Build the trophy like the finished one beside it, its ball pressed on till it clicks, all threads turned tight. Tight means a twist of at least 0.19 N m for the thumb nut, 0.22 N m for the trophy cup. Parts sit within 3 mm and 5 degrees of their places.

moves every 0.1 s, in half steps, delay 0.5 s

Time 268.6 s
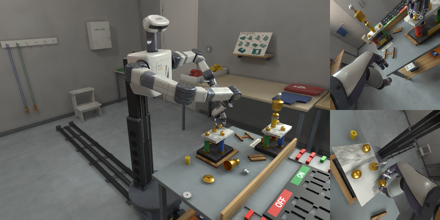C522 R582649545525597503412521543020t515528624i524563625m507563626r490540566l478539559e523583505 L594642618500600500433500574035t515478624i524428625m506428626r490460566l479461560e565568714

R505500501500604500500t503512497m500493497l500500498
R505500501502600499500t503511497m500494497r500501497l500500498e485482481
R504500500502598499500m500494498r500501497l500501498e489492488
R504500500502596499500t502510497l500501498
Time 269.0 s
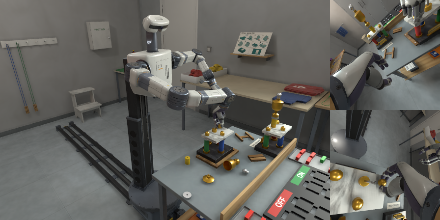C522 R582649545519597483477521595018t515529624i524563626m506563626r490540562l479539556e514585494 L594642618500600500433500574035t515478624i524428625m506428626r490460566l479461560e565568714

R504500500500598500500r500501498l500501498
R503500498500600500500
R503500498500606500500t502512497r500501499l500501499
R503500498500612500500t502510498r499501499
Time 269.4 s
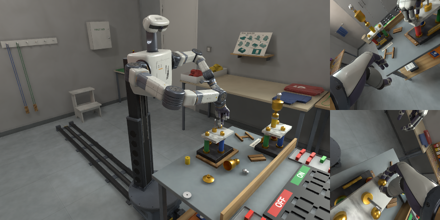C522 R582649545504597475540521589018t515529624i524563626m506563625r490540559l479540554e508582488 L594642618500600500433500574035t515478624i524428625m506428626r490460566l479461560e565568714

R502500496500618500500t502511497r499502499e533518538
R502500496500618500500t502513497i499493498m499493497
R502500496498616501500t502515496m499492497
R500500496499616503500e535524554
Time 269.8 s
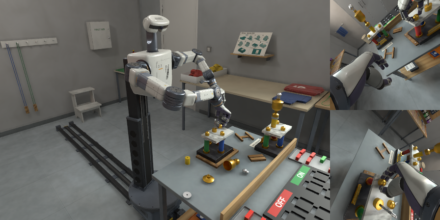C522 R583649545485597480592521533018t515529624i524563625m507563626r490541557l478541552e509584488 L594642618500600500433500574035t515478624i524428625m506428626r490460566l479461560e565568714

R500500496501618502500t503513496m500493497e534516552
R499500498498586501500t501506499i499497499m500497499
R500500500498540501500t500499500i500501500m500501500
Rt500497500i500503500m500503500
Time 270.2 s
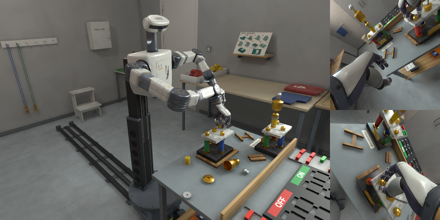C522 R583649545476597498586521453018t515529624i524562625m506562625r490543556l478542551e515588496 L594642618500600500433500574035t515478624i524428625m506428626r490460566l479461560e565568714

Rt501496500i500505500m500504500
Rt501494500i500508500m500507500r500499502l500499501
Rt500496500i500506500r500498506l500499503
Rt500498500r500499505
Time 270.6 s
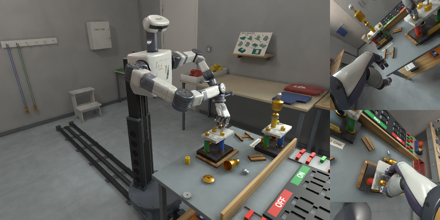C522 R583649545479597513539521410018t515529624i524562625m506562625r490543556l478542551e521592506 L594642618500600500433500574035t515478624i524428625m506428626r490460566l479461560e565569714

Rr500499503l501499506
R500500500500498500500r500498504l501500503
R500498500500472500500l500500503e496484484
R499496503500434500500l500500502
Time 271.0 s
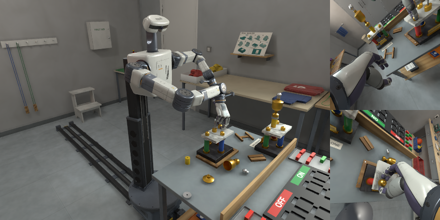C522 R583649545479597514534521408030t515524624i524569625m506568626r490542557l478541552e521593506 L594642618500600500433500574035t515478624i524428625m506428626r490460566l479461560e565568714

R499498503500412500500r500500502
R499500503500406500500e473478458
R498500504500404500500r500501501
R499500505500402500500r500501501l501499501
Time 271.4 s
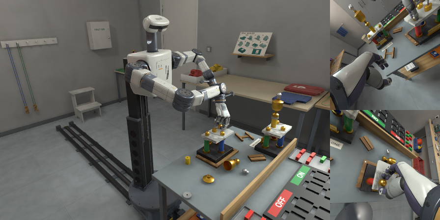C522 R583649545479597514537521409033t515523624i524571625m506571626r490540563l478540557e521593506 L594642618500600500433500574035t515478624i524428625m506428626r490460566l479461560e565568714

R499500505502400499500e467480459
R498500504502400499500
R497500502500400500500
R496502500500400500500
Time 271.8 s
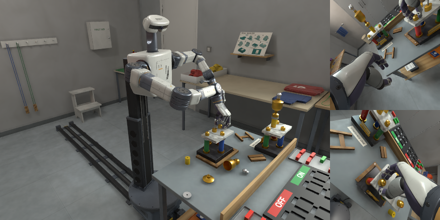C522 R583649545475597498583521449033t515523624i524571625m506571626r490539565l478540559e518588499 L594642618500600500433500574035t515478624i524428625m506428626r490460566l479461560e565568715

R496500500503402501500
R497500499503404501500e491484489
R498498501500406500500
R497500499499406498500
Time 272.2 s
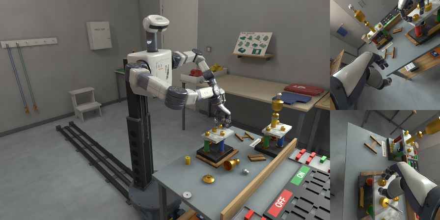C522 R583649546482597482596521518033t515523624i524571625m506571626r490540566l479539560e511584491 L594642618500600500433500574035t515478624i524428625m506428626r490460566l479461560e565568714

R495502499500404500500
R496500498500402500500
R496500498500398500500
R496500498500398500500
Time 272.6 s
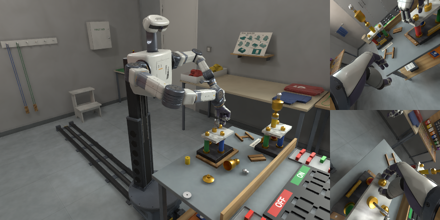C522 R582649545498597475561521577033t515523624i524571625m506571626r490540566l479539560e508581487 L594642618500600500433500574035t515478624i524428625m506428626r490460566l479461560e565568714

R499500498500400500500e539502540
R501500497500400500500
R500500496500400500500
R500500496500400500500e540486546
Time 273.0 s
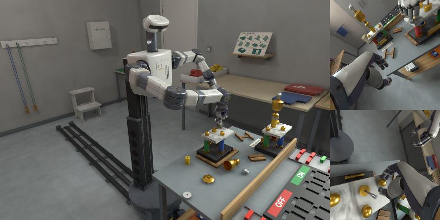C522 R582649545515597480497521598033t515523624i524571625m506571626r490540566l479539560e510583489 L594642618500600500433500574035t515478624i524428625m506428626r490460566l479461560e565568714

R501500495498400501500t500505500i499495500m500494500
R502502496498400501500
R502504496500422500500t500505500i500495500m500494500
R502502499500462500500t500505500i500495500m500494500
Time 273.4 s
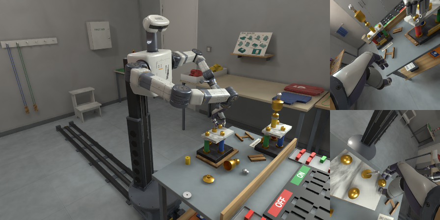C522 R582649545524597493438521576033t515523624i524571625m506571626r490540566l479539560e517584497 L594642618500600500433500574035t515478624i524428625m506428626r490460566l479461560e565568714

R500502500499516498500t500504500i500495500m500494500e499496494
R499502503499572498500t500499500i500499500m500494500
R498502504500606500500t500503499i499497499m500498499
R500502504500618500500t502509497i499496498m500496497r500500498l500500498e459514448
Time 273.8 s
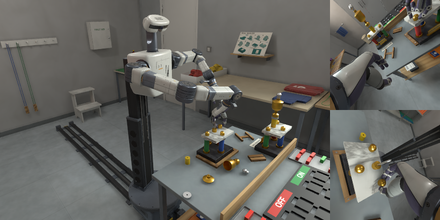C522 R582649545522597511403520515026t515526624i524567625m506567626r490540566l479539560e525582507 L594642618500600500433500574035t515478624i524428625m506428626r490460566l479461560e565568714

R502500503500622500500t502516496i499493498m500494496r500500497
R502500503500622500500t503516496m500493497l501500497
R502500503502618499500t503514496i499493498r500500497e453500451
R502500503502614499500r500500497l501501497
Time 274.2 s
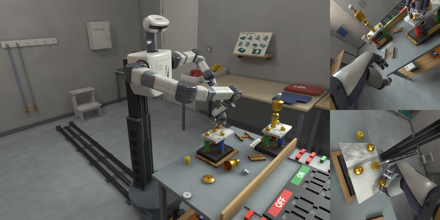C522 R582649545524597507407521531020t514527625i524564626m506562627r490540566l479539560e525582506 L594642618500600500433500574035t515478624i524428625m506428626r490460566l479461560e565569714

R502500503502610499500
R503500501502602499500m499492497r500500497l500500498e475480473
R503500501502598499500r500501497l500500498e486484483
R503500501500596500500
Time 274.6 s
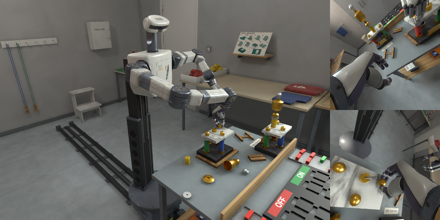C522 R582650545520597485464521591018t514529624i524563625m506562625r490540563l479539557e516585495 L594642618500600500433500574035t515478624i524428625m506428626r490460566l479461560e565569715

R503500501499596498500e497506499
R503500501499600498500r500501498l500501498
R502500499499604498500
R503500498499608498500
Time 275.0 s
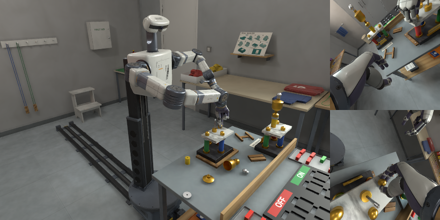C522 R583650545507597476530521593018t514530624i524563625m506562626r490540561l479540555e509582488 L594642618500600500433500574035t515478624i524428625m506428626r490460566l479461560e565568714

R503500498499614498500t504513497r499501499l500501499e531516533
R503498498500616500500
R502498496500618500500
R501500497499616498500e536524551
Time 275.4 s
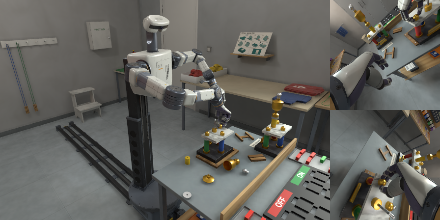C522 R583650545487597478588521543018t514530624i524563625m506562626r490541558l479540552e509582488 L594642618500600500433500574035t515478624i524428625m506428626r490460566l479461560e565568714

R501500497497620499500
R499498498498608501500t502510498i499495499m500495498r500501500
R500498500498568501500t501503500i500499500m500499500r500501500
R501500502498526501500t500498500i500501500m500501500r500499500
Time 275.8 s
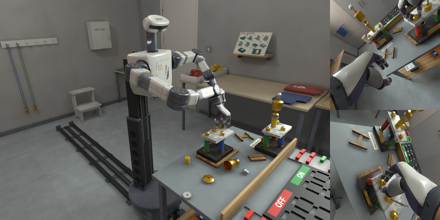C522 R583649545475597495591522465018t515530624i524563625m506561626r490542556l478542551e514586494 L594642618500600500433500574035t515478624i524428625m506428626r490460566l479461560e565569714

Rt500496500i500503500m500503500r500499500
Rt501495500i500505500m500506500l500500501
Rt500494500i500507500m500509499r500499502l500499501
R502500499t500497500i500504500m500507499r500499506l501498505
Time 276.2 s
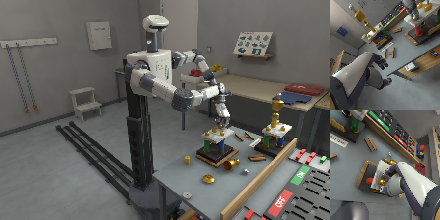C522 R582649545478597514539521410018t515529624i524564625m506562626r490542556l478542551e520592505 L594642618500600500433500574035t515478624i524428625m506428626r490460566l479461560e565569714

Rm501503500l501499504
Rm501500500l501498504
Rr500500502l501498503
Rr500500502l501499503
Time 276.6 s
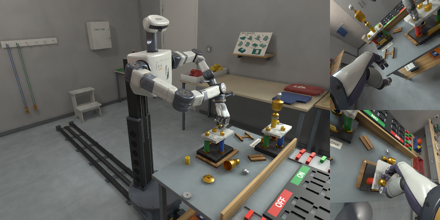C522 R583649545479597514534521408025t515526625i524567625m506565626r490542556l478542551e521593507 L594642618500600500433500574035t515478624i524428625m506428626r490460566l479461560e565569714

R501498502499476498500r500500502e497484486
R499496503499438498500r500500502
R499496503500412500500r500500502l500500501
R500500504502404499500
R500500504502404499500e471478457
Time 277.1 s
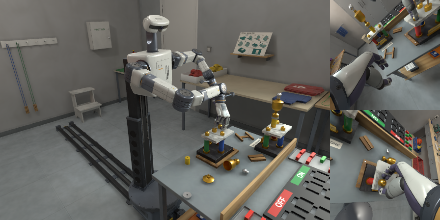C522 R583649545479597514534521408033t515523625i524571625m507571625r490541562l479539557e521593507 L594642618500600500433500574035t515478624i524428625m506428626r490460566l479461560e565569714

R499500505500402500500
R499500505500402500500
R496502505500402500500e470480464
R497500502500400500500
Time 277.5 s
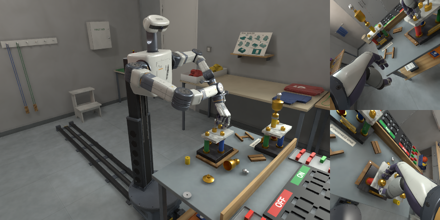C522 R583649545476597505566520428033t515523625i524571625m507571625r490540565l479539559e519589501 L594642618500600500433500574035t515478624i524428625m506428626r490460566l479461560e565569714

R496498500500400500500
R496500500500402500500
R497500499500406500500
R498500501501406502500
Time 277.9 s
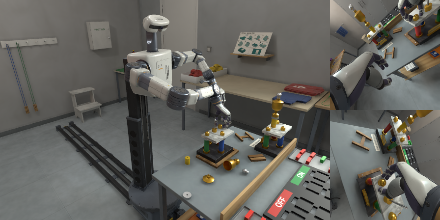C522 R583649545478597488597520489033t515523625i524571625m507571625r490540566l479538559e513585493 L594642618500600500433500574035t515478624i524428625m506428626r490460566l479461560e565568714

R497500499501406502500
R497500499500404500500
R496500498500402500500
R496500498500398500500e527510526
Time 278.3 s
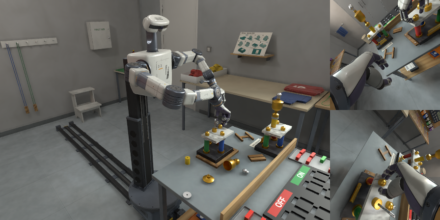C522 R582649545490597476584521550033t515523625i524571625m507571625r490540566l479538559e508581488 L594642618500600500433500574035t515478624i524428625m506428626r490460566l479461560e565568714

R496502498500398500500
R499500498500398500500
R498500497500400500500e540496542
R500500496500400500500
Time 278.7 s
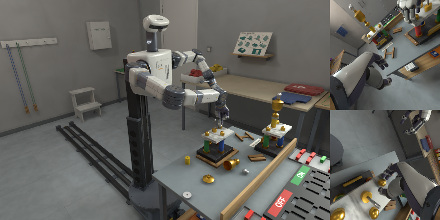C522 R582649545506597475534521592033t515523625i524571625m507571625r490540566l479538559e509582488 L594642618500600500433500574035t515478624i524428625m506428626r490460566l479461560e565568714

R501500495497400499500
R500502496498402501500t500506500i500495500m500495500e537486545
R502502496498400501500
R502502496498418501500t500506500i500495500m500495500
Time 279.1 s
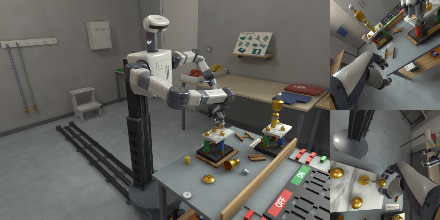C522 R582649545523597488455521587033t515523625i524571625m507571625r490540566l479538559e515585495 L594642618500600500433500574035t515478624i524428625m506428626r490460566l479461560e565568714

R502502499500458500500t500505500i500495500m500495500
R500502500499510498500t500502500i500495500m500495500
R498502504499566498500t500500499i500499500m500495500e483506475
R498502504500604500500t500505499i499497499m500498499l500501500
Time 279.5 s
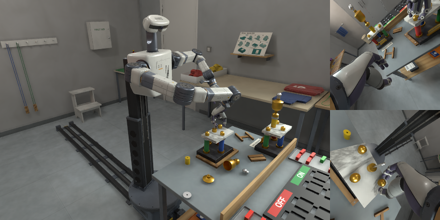C522 R582649545525597506409521535031t515524625i524570625m507570625r490540566l479538559e523582504 L594642618500600500433500574035t515478624i524428625m506428626r490460566l479461560e565569714

R500502504502618499500t502512497i499495498m499498498r500500498l500501498
R502500503502620499500t503518495i499493498m499495497r500500497l501500497e455510445
R500500504502622499500t503516495l501501497
R500500504502616499500i499493498m500494498r500500497l501501497
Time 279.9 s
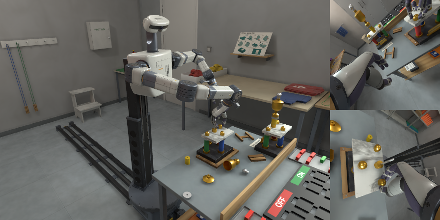C522 R582649545521597513402521504020t515529625i524565626m507564626r490540566l479538559e526582508 L594642618500600500433500574035t515478624i524428625m506428626r490460566l479461560e565569714

R503500505502614499500t503514496i499492498r500500497e460496458
R503500505502610499500t504514496l500500498
R502500503502604499500r500500497l500500498e478476473
R504500502502598499500
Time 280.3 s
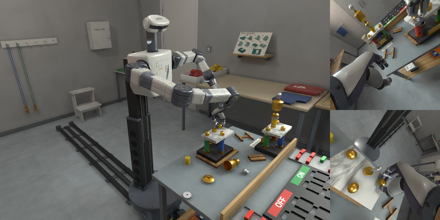C522 R582649545525597493436522574018t514530624i524564625m506563625r490541564l479539558e518584498 L594642618500600500433500574035t515478624i524428625m506428626r490460566l479461560e565568714

R504500502502596499500r500501497l500501498e491498492
R503500501501596497500
R503500501501598497500
R504500500500604500500t505514496r500501498l500501499
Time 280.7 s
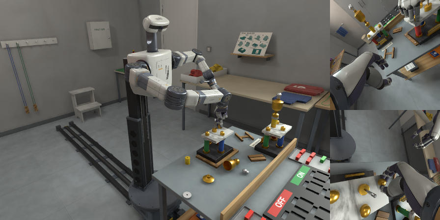C522 R582649545512597477511522597017t514531624i524563625m506563625r490540561l479540555e510583489 L594642618500600500433500574035t515478624i524428625m506428626r490460566l479461560e565568714

R504500500500608500500
R503500498499614498500
R503500498499618498500e535520542
R503500498499618498500
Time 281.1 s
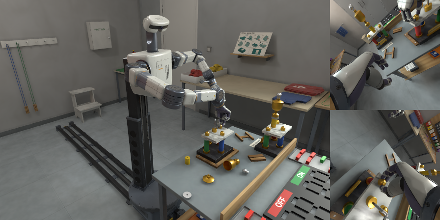C522 R583649545495597475572521567017t514531624i524563626m506563625r490541558l478541552e508581487 L594642618500600500433500574035t515478624i524428625m506428626r490460566l479461560e565568714

R501500497500614500500
R501500497500616500500e535526554
R501500497498610501500t503511497i499494498m500496498r500501500
R502500499498572501500t501504499i500498499m500499499
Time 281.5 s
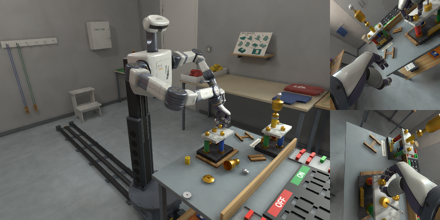C522 R583649545480597485598521507017t514531624i524563626m506563625r490542556l478542551e512585492 L594642618500600500433500574035t515478624i524428625m506428626r490460566l479461560e565568714

R501500502498528501500t500499500i500501500m500501500r500499500
Rt501497500i500503500m500503500r500499500
Rt501495500i500505500m500505500
Rt501493500i499507500m500507500r500500503l501498502
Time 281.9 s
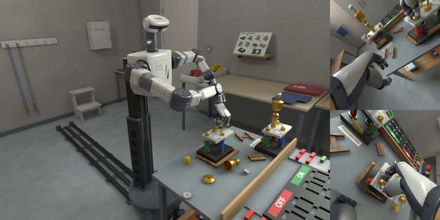C522 R583649545476597505570521431017t515531624i524563626m506563625r490542556l478542551e519591502 L594642618500600500433500574035t515478624i524428625m506428626r490460566l479461560e565569714

Rt500495500i499505500m500505500r500499504l501497503
Ri499502500m500502500r500499507l500498505
Rl500499504
R501500497500494500500r500500504
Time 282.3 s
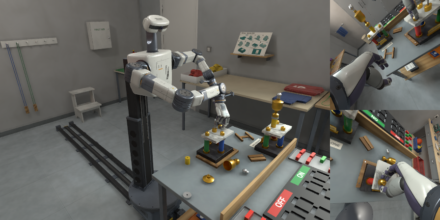C522 R583649545480597514534520408021t514529624i524565626m506565625r490542556l478542551e521593506 L594642618500600500433500574035t515478624i524428625m506428626r490460566l479461560e565569715

R502498499500462500500l500500502
R501496502500426500500r500500502e485474465
R499496503500406500500l500500502
R499500503500404500500
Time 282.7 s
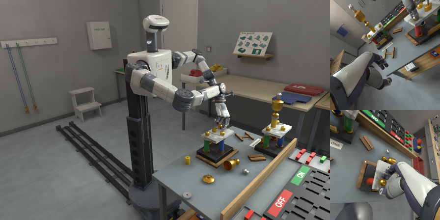C522 R583649545480597514535520408033t515523624i523571626m506571625r490541560l479539554e521593507 L594642618500600500433500574035t515478624i524428625m506428626r490460566l479461560e565569715

R500502504500402500500l501500502
R500500504500402500500e470478460
R498498504500402500500
R497500502500402500500
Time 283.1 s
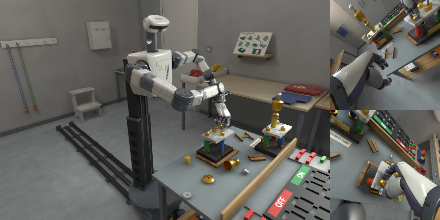C522 R583649545477597508558520421033t514523624i523571625m506571625r490541564l478539558e520590503 L594642618500600500433500574035t515478624i524428625m506428626r490460566l479461560e565569715

R497500502503400501500e474482471
R497500502503400501500
R496500500500402500500
R497500499500406500500
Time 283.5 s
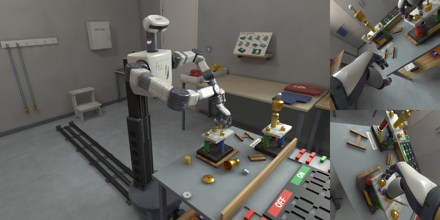C522 R583649545477597490596520479033t514523624i523571625m506571625r490540566l479539560e514586494 L594642618500600500433500574035t515478624i524428625m506428626r490460566l479461560e565568714

R497500499500406500500
R497500499500404500500
R496500498500404500500
R496500498500402500500
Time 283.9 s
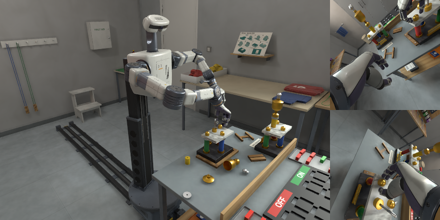C522 R583649545487597478589521541033t514523624i523571625m506571625r490540566l479539560e509582488 L594642618500600500433500574035t515478624i524428625m506428626r490460566l479461560e565568714

R496502498500398500500e531510531
R499500498500400500500
R498500497500400500500
R498500497500398500500e541492543
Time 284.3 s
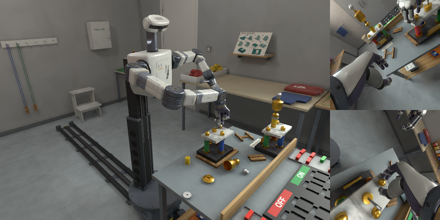C522 R582649545506597475534521592033t514523624i523571625m506571625r490540566l479539560e508582488 L594642618500600500433500574035t515478624i524428625m506428626r490460566l479461560e565568714

R500500496500400500500
R501500495498400501500t501503500i500496500m500497500
R500502496498400501500t501505500i500495500m500495500e538488547
R502502496500402500500i500495500
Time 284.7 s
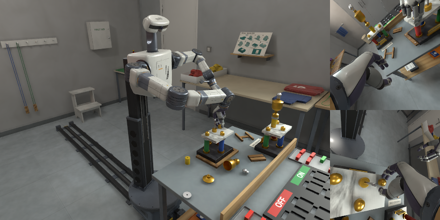C522 R582649545521597486465521591033t514523624i523571625m506571625r490540566l479539560e514585493 L594642618500600500433500574035t515478624i524428625m506428626r490460566l479461560e565569714

R503502498500434500500t500504500i500495500m500495500
Rt500503500i500495500m500495500
R500502500499534498500t500503500i500499500m500495500e492498486
R499502503499586498500t500501500m500500499
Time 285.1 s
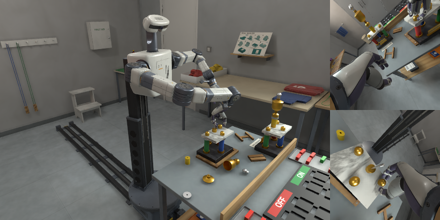C522 R582649545525597502417521552033t514523624i523571625m506570625r490540566l479539560e522583503 L594642618500600500433500574035t515478624i524428625m506428626r490460566l479461560e565568714

R500502504500612500500t500504499i500496499m500498499l500500499
R500502504500622500500t501509498i499493498m500495498r500500498l500500498e456518447
R500500504500622500500t502513496i499491497m500492497r500500497l501500497
R503500505502620499500e454502448
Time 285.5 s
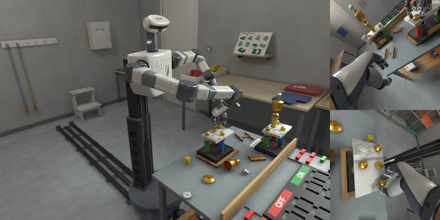C522 R582649545520597515402520499022t515528624i523565626m506565625r490540566l479539560e526582509 L594642618500600500433500574035t515478624i524428625m506428626r490460566l479461560e565568714

R505500504502616499500t502513496i499492498m499492497r500500497l501500497
R504498502502610499500r499500497
R505498501502606499500l500500498
R505500501502602499500r500500497l500500498e479476475
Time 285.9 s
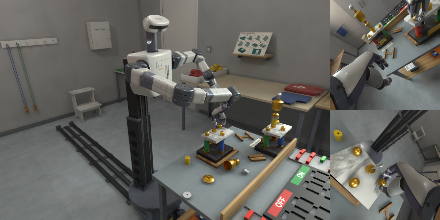C522 R582650545525597499420521556020t515529624i524564626m506564625r490540566l479539559e520584500 L594642618500600500433500574035t515478624i524428625m506428626r490460566l479461560e565568714

R504500500501596497500e488488486
R504500500500596500500r500501497l500501498
R504500500500598500500
R505500497500600500500
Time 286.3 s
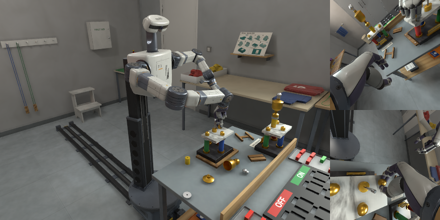C522 R582650545514597479499521598017t515530624i524563625m506563625r490540561l480539556e511584491 L594642618500600500433500574035t515478624i524428625m506428626r490460566l479461560e565568714

R505500497500604500500r500501499l500501499
R505500497500610500500
R504500495499616498500
R504498495499618498500r499501499l500501499e536520544
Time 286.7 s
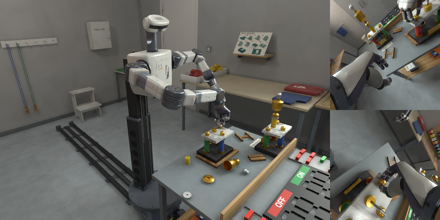C522 R582650545500597475557521579017t515530624i524563626m506563625r490540559l479539554e508582487 L594642618500600500433500574035t515478624i524428625m506428626r490460566l479461560e565568714

R501500495500618500500
R501500495500616500500e536520551
R500498496500616500500
R500498496498596501500t501508498i499496499m500497499
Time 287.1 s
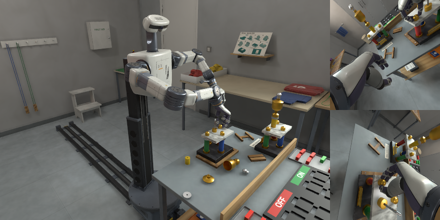C522 R583650545481597484597521510017t515530624i524563626m506563625r490542557l478541552e511585491 L594642618500600500433500574035t515478624i524428625m506428626r490460566l479461560e565568714

R499500498499552503500t500501500i499500500m500499500
Rt501498500i500502500m500502500
R500500500500502500500t501496500i500505500m500504500
Rt501494500i500508500m500507500r500499502l500499501
